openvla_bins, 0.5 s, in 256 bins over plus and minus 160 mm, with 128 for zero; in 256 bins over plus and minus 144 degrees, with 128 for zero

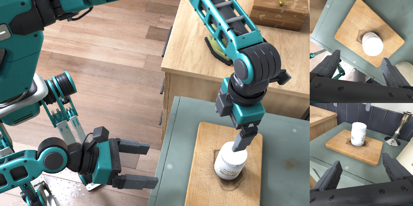R -18 143 720, 92 17 35, 19 58 -79, 94. L 169 52 702, -2 57 82, 24 80 -55, 94. Camera 791, 1 -57 -82

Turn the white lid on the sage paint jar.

155 145 144 143 139 126 255 139 151 127 127 138 142 255
